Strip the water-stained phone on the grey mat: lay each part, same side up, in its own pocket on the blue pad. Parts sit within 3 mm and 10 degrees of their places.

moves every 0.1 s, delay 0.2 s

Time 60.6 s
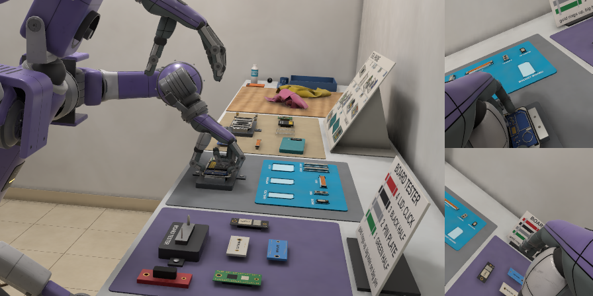C514 R484526481500600500600500494096t515488623i521606624m504606625r487607622e407499432 L500591541497597476401500512031t516485607i516421608m507456574r490460566e466553631

Lt500497499i500502499
Lt501495499i501505499
hold
Lt500499500i500501500
Lt500497499i500503499m500500499r500500499
Lt500494499i500506499m500500497r500500497
Lt501493499i501507498
Lm500500497r500500497
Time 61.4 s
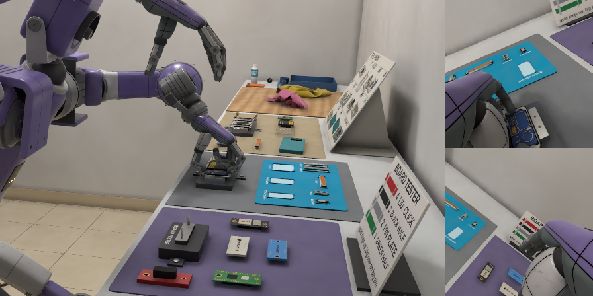C514 R484526481500600500600500494096t515488623i521606624m504606625r487607622e407499432 L500591541497597476401500512029t516483607i516422607m507456573r490460566e466554631

Lm500500497r500500497
Lm500500497
Lt500493499m500500497r500500497
hold
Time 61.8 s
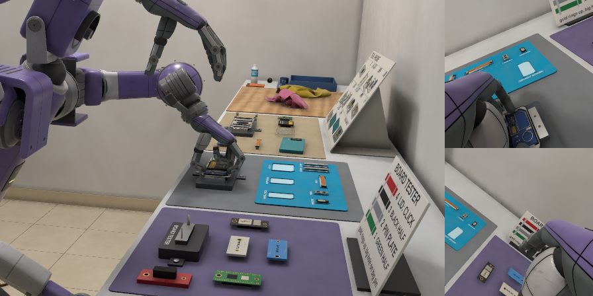C514 R484526481500600500600500494096t515488623i521606624m504606625r487607622e407499432 L500591541497597476401500513029t516483607i516422607m507456569r490460561e466554631

L500502499m500500497r500499497
L500500499
L500498499
L501494499m500500497r500499498
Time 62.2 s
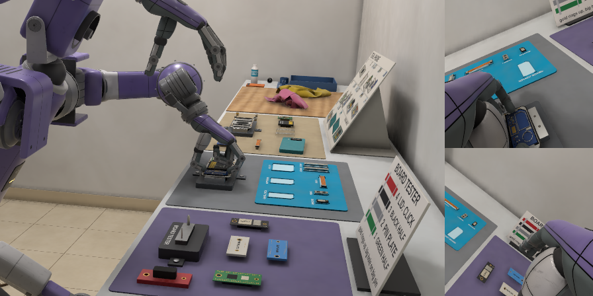C514 R484526481500600500600500494096t515488623i521606624m504606625r487607622e407499432 L500591541497597476401500512029t516483607i516422607m507456566r490459558e466553631

L504488498
L509485495
L522487489
L534492482
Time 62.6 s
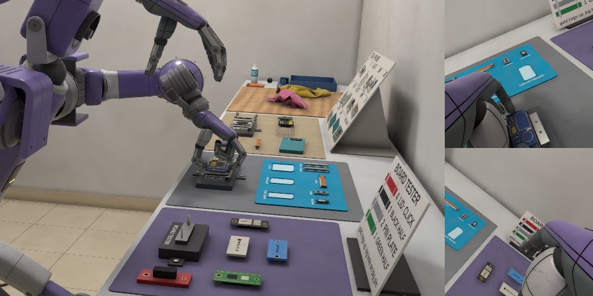C514 R484526481500600500600500494096t515488623i521606624m504606625r487607622e407499432 L501587540497597476401500512029t516483607i516422607m507456563r490458556e468552629

L543498477e516496473
L548502475
L548507476
L543510479
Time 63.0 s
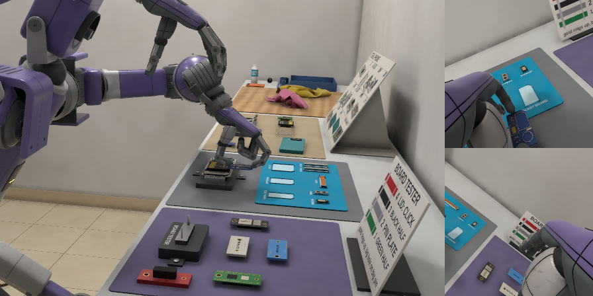C514 R484526481500600500600500494096t515488623i521606624m504606625r487607622e407499432 L518585531496597476401499513029t516483607i516422607m507456563r490458556e474550618

L533513483
L523514488
L513513493
L506510498
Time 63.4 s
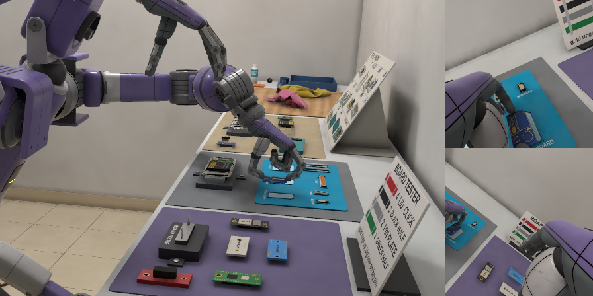C514 R484526481500600500600500494096t515488623i521606624m504606625r487607622e407499432 L533590524496597476401499513029t516483607i516422607m507456563r490458556e478553607

L502506500
hold
L500500500500500499500
hold
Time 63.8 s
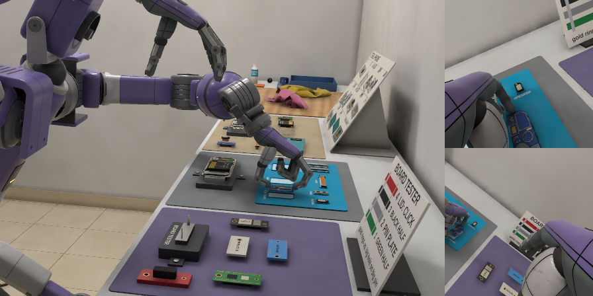C514 R484526481500600500600500494096t515488623i521606624m504606625r487607622e407499432 L535593523497597476401500512029t516483607i516422607m507456563r490458556e479555606

hold
hold
L500503500
L500507500
L499508500500501500500e499501503
